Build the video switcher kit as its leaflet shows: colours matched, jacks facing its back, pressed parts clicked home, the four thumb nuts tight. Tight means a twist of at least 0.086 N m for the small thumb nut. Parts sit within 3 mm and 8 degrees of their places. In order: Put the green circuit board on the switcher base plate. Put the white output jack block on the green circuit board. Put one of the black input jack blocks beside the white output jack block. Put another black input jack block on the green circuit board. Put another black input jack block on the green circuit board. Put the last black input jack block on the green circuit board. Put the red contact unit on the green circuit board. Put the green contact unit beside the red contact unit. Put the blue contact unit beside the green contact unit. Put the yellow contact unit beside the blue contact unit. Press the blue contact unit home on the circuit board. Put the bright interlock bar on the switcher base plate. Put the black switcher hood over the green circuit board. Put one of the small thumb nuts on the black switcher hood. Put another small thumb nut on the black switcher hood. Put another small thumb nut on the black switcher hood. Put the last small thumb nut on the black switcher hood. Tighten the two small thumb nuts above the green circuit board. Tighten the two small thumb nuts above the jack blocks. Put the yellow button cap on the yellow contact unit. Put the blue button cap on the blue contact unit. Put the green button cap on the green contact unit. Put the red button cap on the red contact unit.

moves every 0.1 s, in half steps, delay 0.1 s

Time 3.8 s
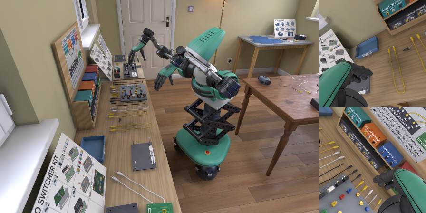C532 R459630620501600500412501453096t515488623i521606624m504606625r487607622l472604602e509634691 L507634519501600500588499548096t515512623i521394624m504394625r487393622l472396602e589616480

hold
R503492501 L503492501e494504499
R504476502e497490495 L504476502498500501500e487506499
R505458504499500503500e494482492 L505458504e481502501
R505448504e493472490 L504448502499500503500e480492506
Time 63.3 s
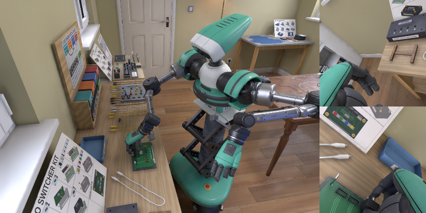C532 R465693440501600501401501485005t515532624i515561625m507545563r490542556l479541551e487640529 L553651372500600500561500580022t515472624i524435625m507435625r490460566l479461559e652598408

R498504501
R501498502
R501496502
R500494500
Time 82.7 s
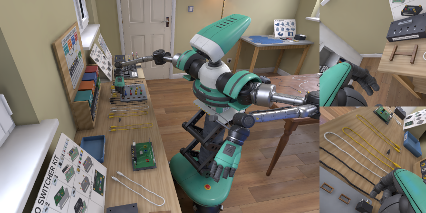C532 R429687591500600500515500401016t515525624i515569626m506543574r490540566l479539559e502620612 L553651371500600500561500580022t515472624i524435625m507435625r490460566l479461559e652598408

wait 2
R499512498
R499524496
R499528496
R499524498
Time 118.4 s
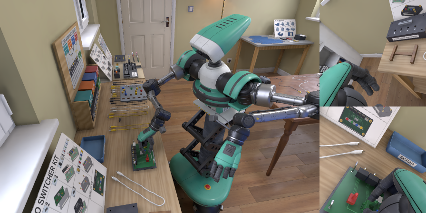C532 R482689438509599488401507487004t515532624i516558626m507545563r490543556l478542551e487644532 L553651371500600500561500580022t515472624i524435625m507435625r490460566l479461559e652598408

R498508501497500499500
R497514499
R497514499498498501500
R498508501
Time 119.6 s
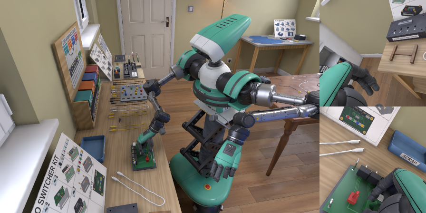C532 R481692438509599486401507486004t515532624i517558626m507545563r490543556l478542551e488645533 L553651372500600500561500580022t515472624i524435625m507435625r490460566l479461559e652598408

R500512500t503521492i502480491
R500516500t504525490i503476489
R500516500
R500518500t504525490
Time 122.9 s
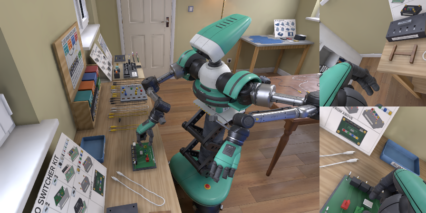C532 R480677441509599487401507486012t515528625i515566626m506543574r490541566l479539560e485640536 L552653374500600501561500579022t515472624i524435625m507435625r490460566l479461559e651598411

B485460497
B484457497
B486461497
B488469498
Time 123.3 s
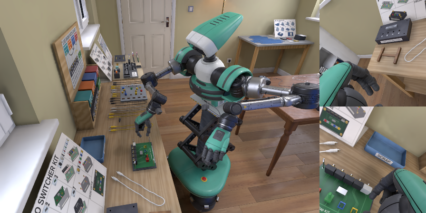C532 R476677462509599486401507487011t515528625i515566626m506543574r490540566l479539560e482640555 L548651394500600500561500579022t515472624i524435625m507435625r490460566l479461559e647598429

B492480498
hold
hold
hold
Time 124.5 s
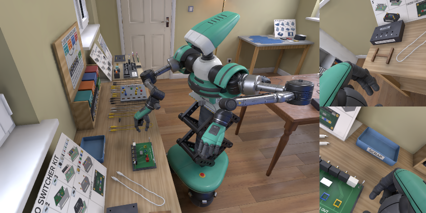C532 R474677471509599487402507482011t515528625i515566626m506543574r490540566l479539560e480640567 L547652399500600500562500579022t515472624i524435625m507435625r490460566l479461559e646598434

R470500594498470501500
R468502602498466501500e487488633
R468500605499464503500e498478635
R468500605501464502500e510474634
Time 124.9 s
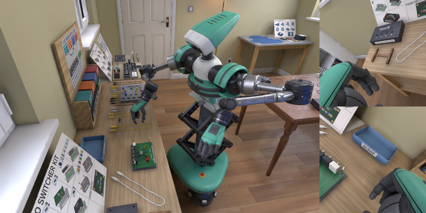C532 R468677489511599488408505462011t515528625i515566626m506543574r490540566l479539560e477639586 L547652399500600500562500579022t515472624i524435625m507435625r490460566l479461559e646598434

R468500605500466500500e524470629
R465500604500466500500
R465500604498466501500
R466500606498466501500
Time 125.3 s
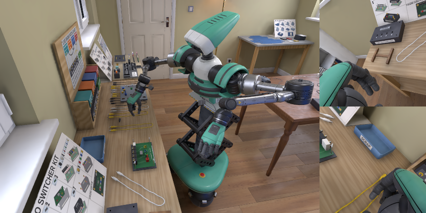C532 R461677514512599491422504438011t515528625i515566626m506543574r490540566l479539560e484631620 L547651399500600500562500579022t515472624i524435625m507435625r490460566l479461559e646598434

R468500605500464500500
R465500604500464500500
R465500604498466501500
R465500604499466503500
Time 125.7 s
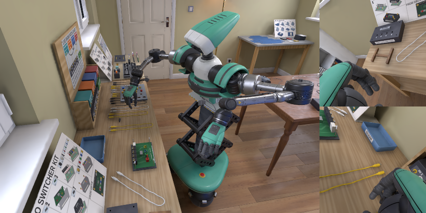C532 R454677537514599493440503420011t515528625i515566626m506543574r490540566l479539560e496622637 L547651399500600500562500579022t515472624i524435625m507435625r490460566l479461559e646598434

R466500606501466502500
R466500606500464500500
R465500604500464500500
R467502603500464500500
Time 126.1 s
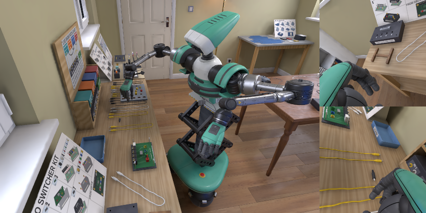C532 R446677559514599496462502407011t515528625i515566626m506543574r490540566l479539560e503615644 L547651399500600500562500579022t515472624i524435625m507435625r490460566l479461559e646598434

R468502605500464500500
R468500605498464501500
R468500605499464503500
R468502605501464502500
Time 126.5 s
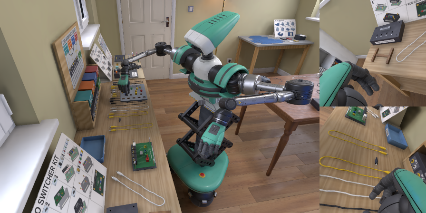C532 R440677579514599498484500401011t515528625i515566626m506543574r490540566l479539560e505614645 L547651399500600500562500579022t515472624i524435625m507435625r490460566l479461559e646598434

R467502603501464502500
R469506596500466500500
R473512587502468499500
R481524557503478501500
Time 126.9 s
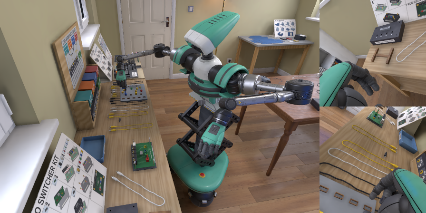C532 R433678602513599500511499401011t515528625i515566626m506543574r490540566l479539560e500618642 L547651399500600500562500579022t515472624i524435625m507435625r490460566l479461559e646598434

R490534528
R498528508
hold
hold
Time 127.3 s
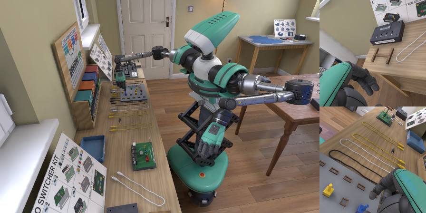C532 R432683606513599502515500401011t515528625i515566626m506543574r490540566l479539560e499620640 L547651399500600500562500579022t515472624i524435625m507435625r490460566l479461559e646598434

hold
R500516500t500498500i500501500
R499534498
R499540498i500501500e490508492
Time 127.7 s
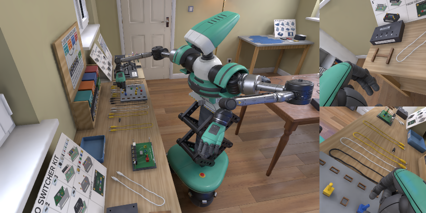C532 R432685606513599502515500401013t515527625i515567626m506543574r490540566l479539560e498621640 L547651399500600500562500579022t515472624i524435625m507435625r490460566l479461559e646598434

R500534500500498500500e493504493
R500528500
R500522500
R501514502
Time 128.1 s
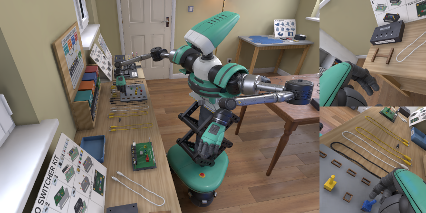C532 R432693606513599502516500401014t515526625i515567626m506543574r490540566l479539560e497623638 L547651399500600500562500579022t515472624i524435625m507435625r490460566l479461559e646598434

R501504502
hold
hold
Rt500507500i500494500
hold
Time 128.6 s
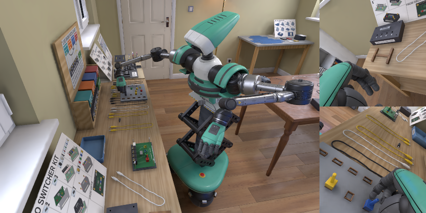C532 R432693606513599502516500401012t515527625i515567626m506543574r490540566l479539560e497623638 L547651399500600500562500579022t515472624i524435625m507435625r490460566l479461559e646598434

Ri500494500
Rt500506500i500494500
Rt500506500i501494500
Rt501504498i501495498
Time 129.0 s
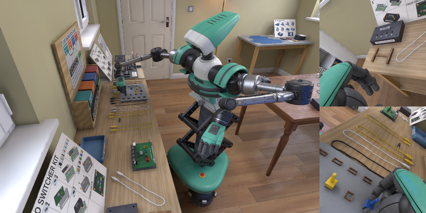C532 R432693606513599502516500401004t515533625i515561627m506543574r490540566l479539560e497623638 L547651399500600500562500579022t515472624i524435625m507435625r490460566l479461559e646598434

Rt501509496i502491496m500500498r500500498l500500498
Rt501514494i502486494m500500497r500500497
R500492500t501515495i502486495l501500497
R500480500m500500497r500500497
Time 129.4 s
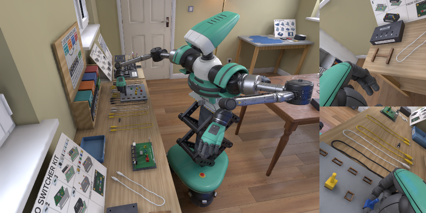C532 R432693606513599502516500401002t515534624i516560625m506544572r490540563l479539557e497623638 L547651399500600500562500579022t515472624i524435625m507435625r490460566l479461559e646598434

R500468500m500500497r500500497l501501498
R500462500m500500497l500500498
R500470500m500500497r500500497l500500498
R500484500
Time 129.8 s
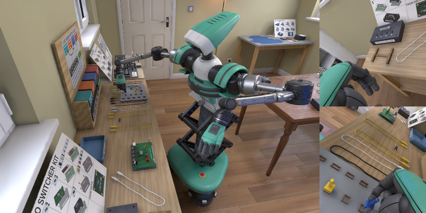C532 R432686606512599502516500401002t515534624i516560625m506544569r490540560l479540555e498621639 L547651399500600500562500579022t515472624i524435625m507435625r490460566l479461559e646598434

Rm500500497r500501497l500501498
hold
Rt502514496m500500497r500501498l500501498
R502486499
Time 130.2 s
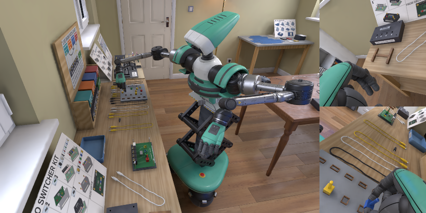C532 R432686606513599502516500401003t515534624i516560625m506544566r490541558l478541553e498621639 L547651399500600500562500579022t515472624i524435625m507435625r490460566l479461559e646598434

R502462496m500501497r500501499l500501498
R506448477500506500500
R517454444500516500500
R525468417500526500500r499501499
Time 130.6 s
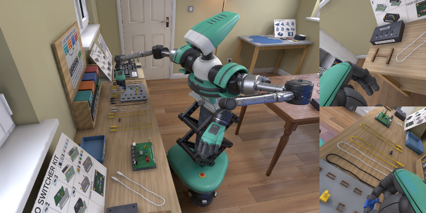C532 R433678602513599502513500401003t515534624i516560625m506545563r490542557l478542551e499619641 L547651399500600500562500579022t515472624i524435625m507435625r490460566l479461559e646598434

R531484401500530500500
R534496394499530498500
R534500391497532499500
R533500392498532501500
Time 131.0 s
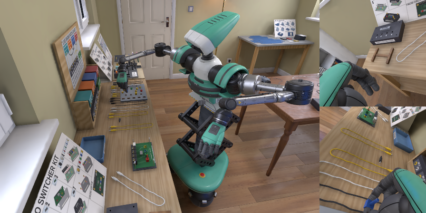C532 R440675578513599500489501401003t515534624i516560625m506545563r490543556l478542551e504615645 L547651399500600500562500579022t515472624i524435625m507435625r490460566l479461559e646598434

R533500392498532501500
R534500391498532501500
R534500391498530501500
R534498391498530501500
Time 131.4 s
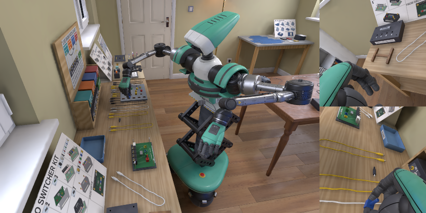C532 R447676556512599497467501406003t515534624i516560625m506545563r490543556l478542551e502617643 L547651399500600500562500579022t515472624i524435625m507435625r490460566l479461559e646598434

R533498392498532501500
R533498392499532498500e458526461
R534498391499532498500
R533498392498532501500
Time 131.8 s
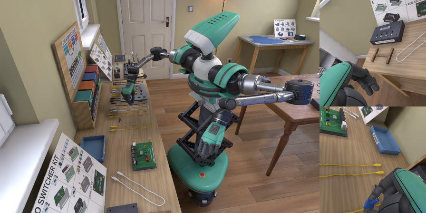C532 R454675533512599494446502416003t515534624i516560625m506545563r490543556l478542551e493623634 L547651399500600500562500579022t515472624i524435625m507435625r490460566l479461559e646598434

R534500394498532501500
R534500394500532500500
R534500394500532500500
R533500392500532500500
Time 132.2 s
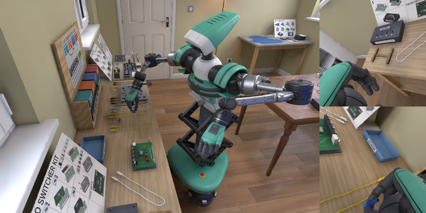C532 R461676510510599492428501430003t515534624i516560625m506545563r490543556l478542551e482632616 L547651399500600500562500579022t515472624i524435625m507435625r490460566l479461559e646598434

R533500392501532502500e464530381
R534500394501532502500e473522373
R534498394500532500500e485520369
R534500394500530500500e497518366
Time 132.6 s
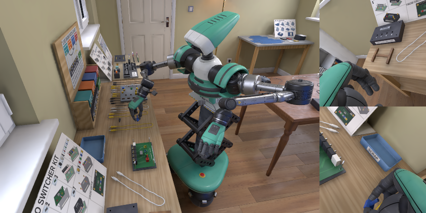C532 R467676487508599490414502449003t515534624i516560625m506545563r490543556l478542551e477638590 L547652399500600500562500579022t515472624i524435625m507435625r490460566l479461559e646598434

R533500392500530500500e509510365
R533500392501532502500e522504366
R535500393501532502500e534498367
R534502394498530501500e545492372
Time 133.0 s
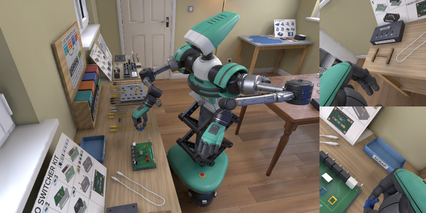C532 R473676467505599490406502466003t515534624i516560625m506545563r490543556l478542551e479639568 L547651399500600500562500579022t515472624i524435625m507435625r490460566l479461559e646598434

R532506398498530501500e555486379
R526522419500526500500e549476403
R517542447500516500500e533474438
R506556474e517488471
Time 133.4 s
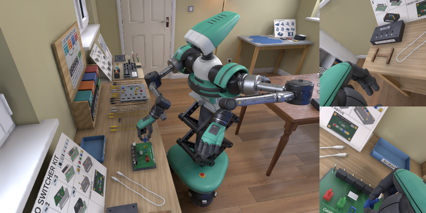C532 R480680447503599489401501486003t515534624i516560625m506545563r490543556l478542551e491634541 L547652399500600500562500579022t515472624i524435625m507435625r490460566l479461559e646598434

R500554493e509506492
R498540501
hold
hold
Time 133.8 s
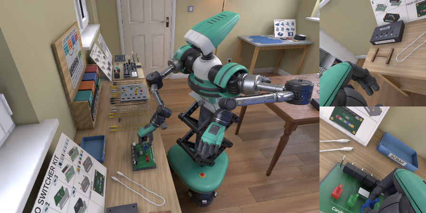C532 R480689446503599489401501487003t515534624i516560625m506545563r490543556l478542551e492636540 L547651399500600500562500579022t515472624i524435625m507435625r490460566l479461559e646598434

hold
R500500500
R501504502500502500500
R504510502
R504514502
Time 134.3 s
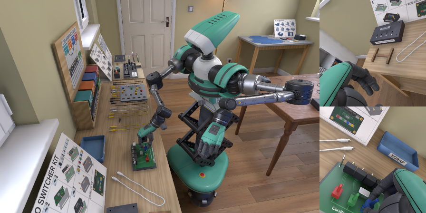C532 R480689446503599489401501488003t515534624i516560625m506545563r490543556l478542551e492636540 L547651399500600500562500579022t515472624i524435625m507435625r490460566l479461559e646598434

R501510502
R497508502
R497506502
R499508503
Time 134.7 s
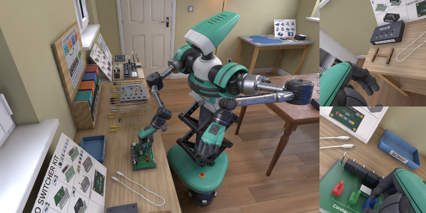C532 R480691446503599489401501488003t515534624i516560625m506545563r490543556l478542551e493637540 L547651399500600500562500579022t515472624i524435625m507435625r490460566l479461559e646598434

R501508502
R500508500
hold
hold
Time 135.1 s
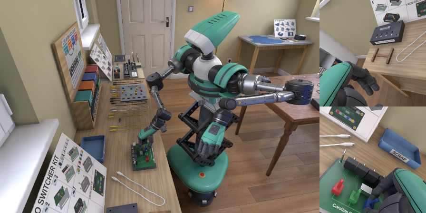C532 R480693446502599489401501488003t515534624i516560625m506545563r490543556l478542551e493638540 L547651399500600500562500579022t515472624i524435625m507435625r490460566l479461559e646598434

R500510500t503517494i503484494
R500516500t503523490i504477490
R501520502t503524490i504476490
R500522500t503524490
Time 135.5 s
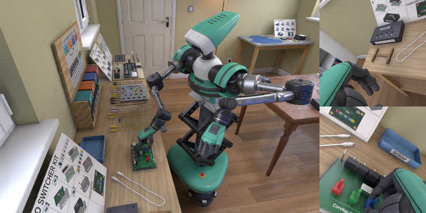C532 R480693447502599488401501488002t516535624i520559625m506545563r490543556l478542551e493638540 L547651399500600500562500579022t515472624i524435625m507435625r490460566l479461559e646598434

R502524496
R501524497
R501518497
R501512497
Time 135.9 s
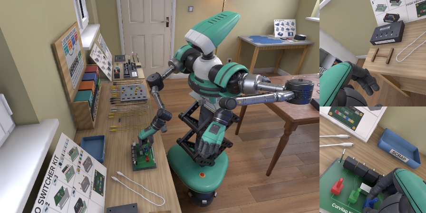C532 R480693447501599488401500488002t516535624i520559625m506545563r490543556l478542551e493638540 L547651399500600500562500579022t515472624i524435625m507435625r490460566l479461559e646598434

R501506497
R501500497
R502496499
R502496499
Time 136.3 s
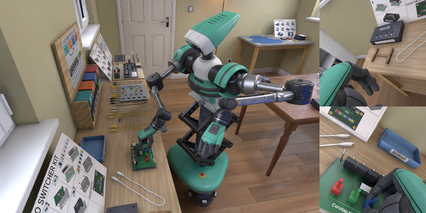C532 R480693447502599489401501488002t516535624i520559625m506545563r490543556l478542551e493638540 L547651399500600500562500579022t515472624i524435625m507435625r490460566l479461559e646598434

R501496497
hold
hold
hold
R503498498t501513496i500487495
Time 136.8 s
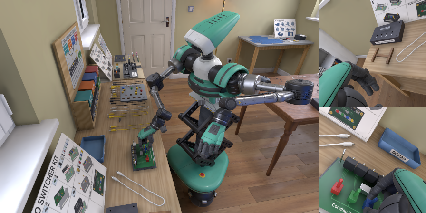C532 R480693447502599489401501488002t516535624i520559625m506545563r490543556l478542551e493638540 L547651399500600500562500579022t515472624i524435625m507435625r490460566l479461559e646598434

R504500499t501500500i500499500
Rt500499500i500501500
R504496499t500498500i500501500
R503476498t500498500i500502500
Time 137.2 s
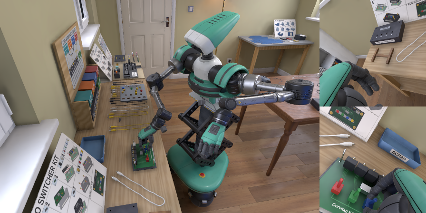C532 R480693447502599489401501488005t516533624i520561626m506545563r490543556l478542551e493638540 L547651399500600500562500579022t515472624i524435625m507435625r490460566l479461559e646598434

R500450500t500497500i500502500e487476502
R496430515500496500500t500497500i501503500e473468517
R488428535500492500500t500497500i499503500m500499504r500500503l500499503e462472536
R478448564500482500500t499498500i497502499m500499506r500499504e450484571
